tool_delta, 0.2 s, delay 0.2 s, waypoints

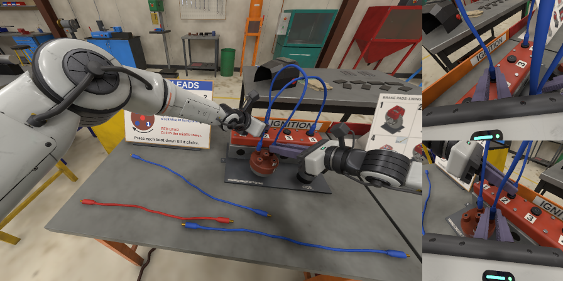R 229 365 386, -48 48 74, 84 0 54, 15. L 217 346 496, 69 48 54, 61 0 -79, 15. Base. Camera 504, 0 65 76, 100 0 0

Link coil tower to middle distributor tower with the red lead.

R500500500501497500511 L499500500500498500511 B500500500
